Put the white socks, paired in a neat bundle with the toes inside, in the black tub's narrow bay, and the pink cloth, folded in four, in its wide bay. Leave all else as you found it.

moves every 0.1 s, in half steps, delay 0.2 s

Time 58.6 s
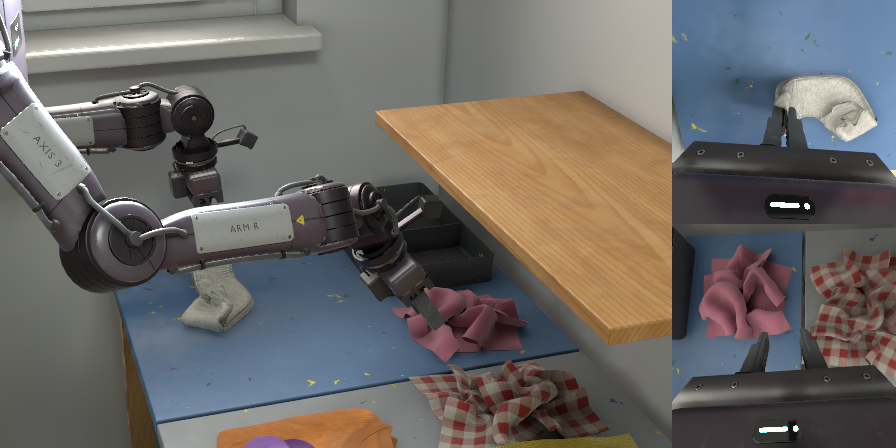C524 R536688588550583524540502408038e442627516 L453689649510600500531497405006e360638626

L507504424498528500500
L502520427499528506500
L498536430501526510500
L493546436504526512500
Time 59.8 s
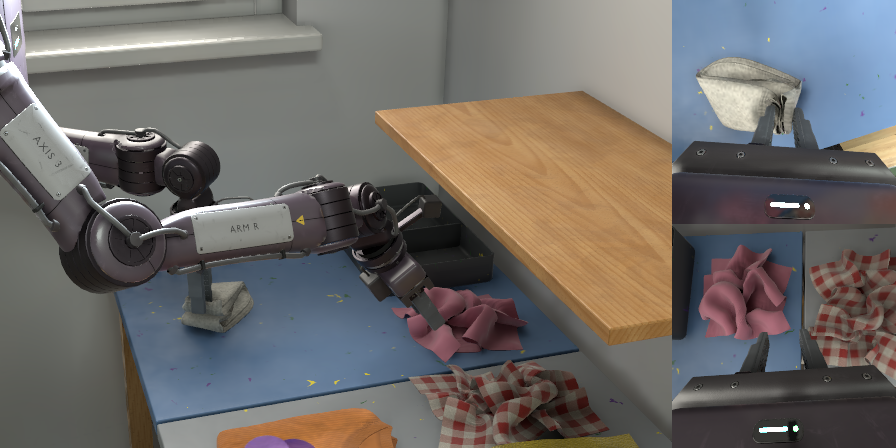C524 R536688588550583524540502408038e442627516 L454699613503600499481500402023e365639637

L497458496499488494540
L504450528497472490540
L502466526493440493540
L499488510492410499540
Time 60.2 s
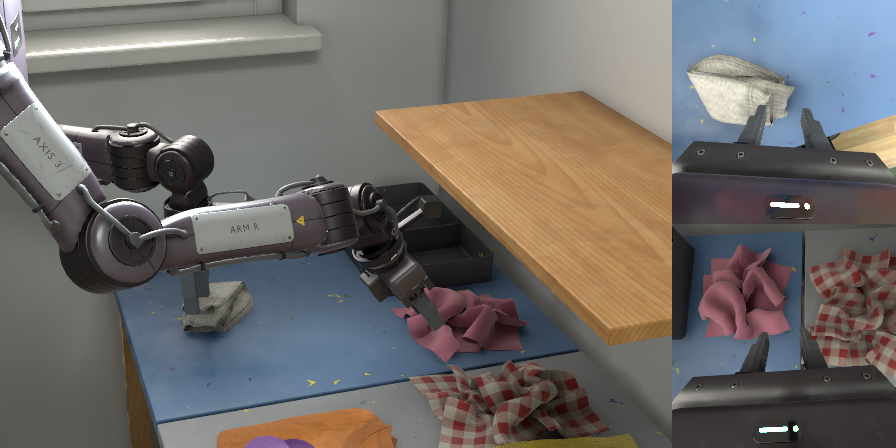C524 R536688588550583524540502408038e442627516 L453693608505600499485500401051e364639639

L500498500492398503540
L500500498490396503537
L498500500490394501500
L499500504492400501500
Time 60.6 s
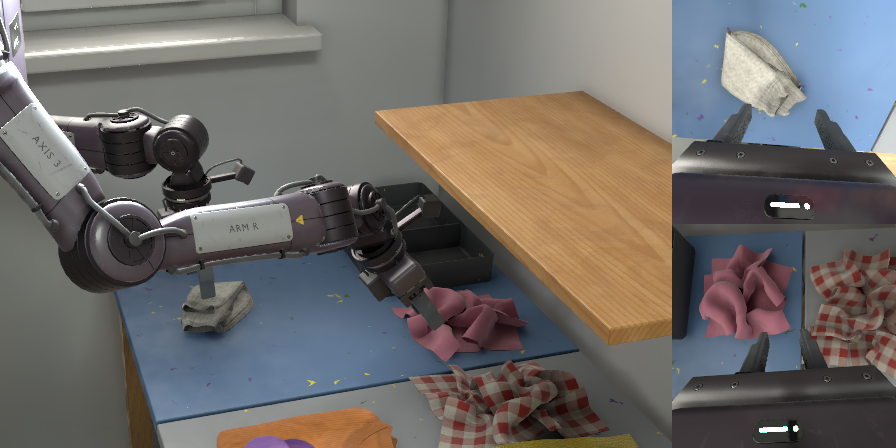C524 R536688588550583524540502408038e442627516 L454689612508600498544494411088e363639641

L501500524495426507500
L506500544494454513500
L507502551494468513500
L507502548496474513500
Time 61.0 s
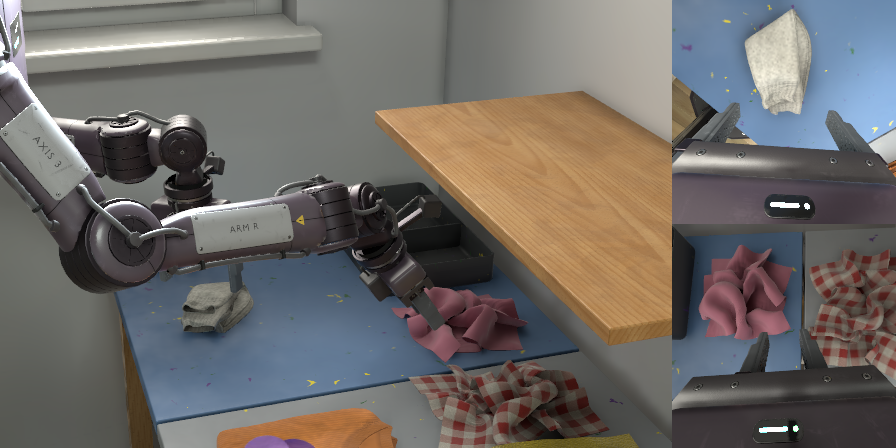C524 R536688588550583524540502408038e442627516 L454689614507600498592493462110e366639642

L504500530497484506500
L499498510498494502500
R496498499 L496498501
hold
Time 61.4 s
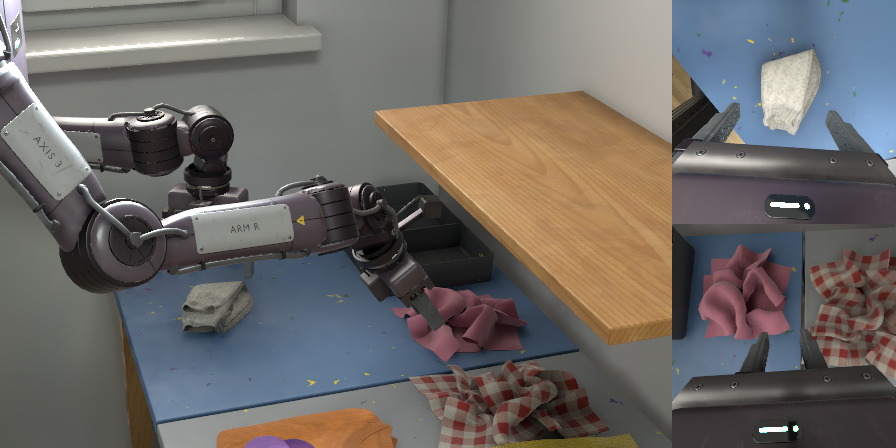C524 R536688588550583524540502408038e442627516 L456690624499600494598500481110e369640637

L500504498
L503522492
L506540487498500500500
L507550489496500501500
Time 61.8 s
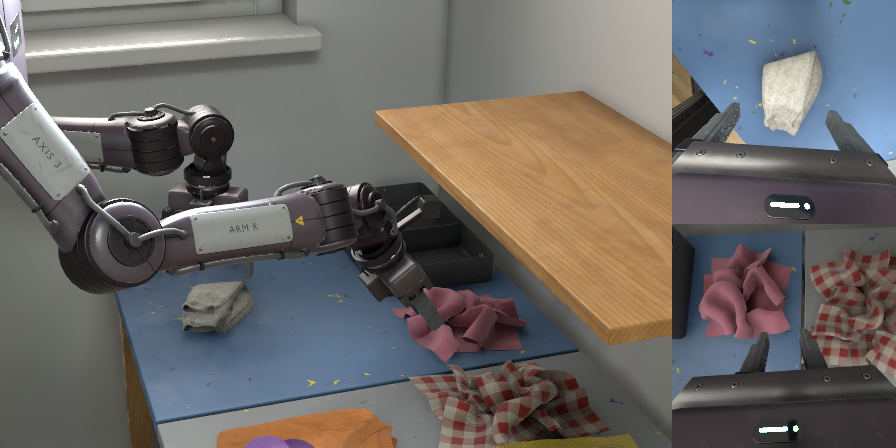C524 R536688588550583524540502408038e442627516 L456690624499600494598500482110e369640637

L503552495
L498546498
L496536499500500498497
L498522500
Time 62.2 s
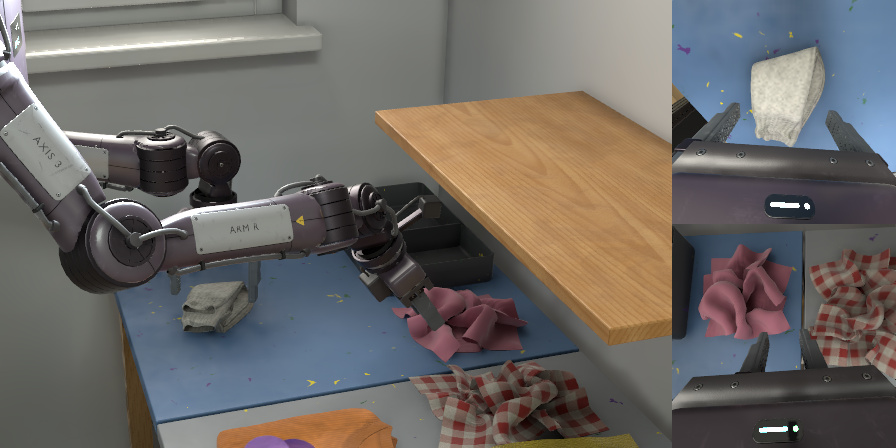C524 R536688588550583524540502408038e442627516 L457701622498600492598501482110e370640629

L498510500
L500504500500500500497
hold
L498498500500500500497
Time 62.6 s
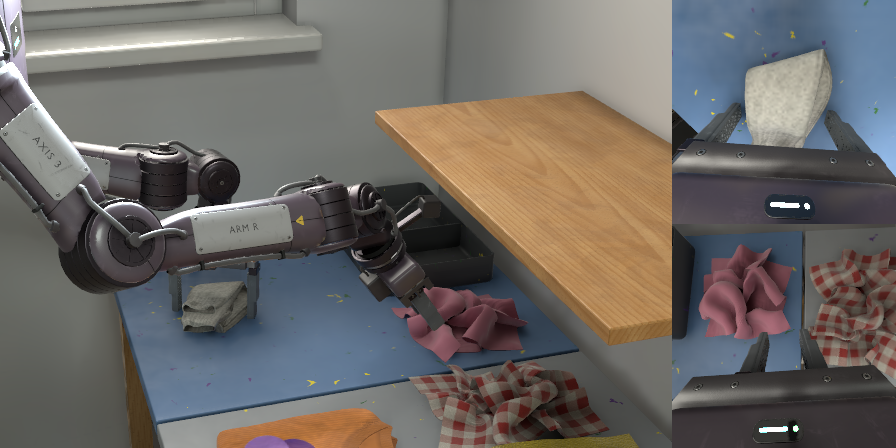C524 R536688588550583524540502408038e442627516 L457707622498600492598500482104e370640625

hold
L498498500500500500497
hold
L500498500500500500497
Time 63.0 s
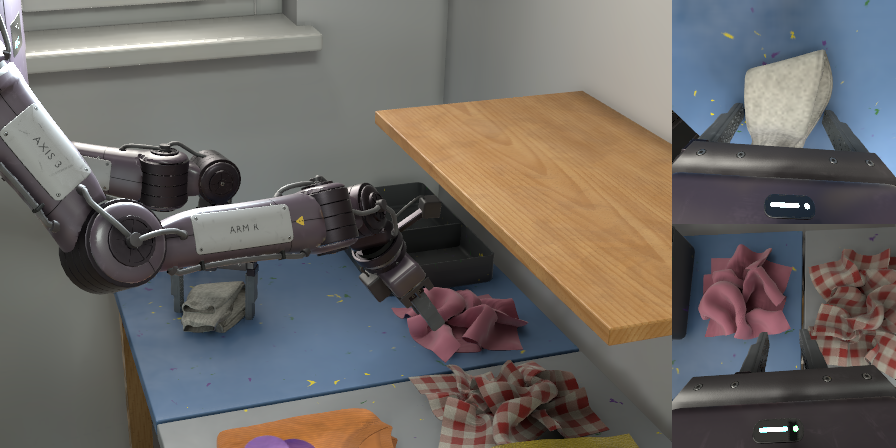C524 R536688588550583524540502408038e442627516 L457707622498600492598500482101e370640625

hold
L498500500500500500497
hold
L498498498500500498497
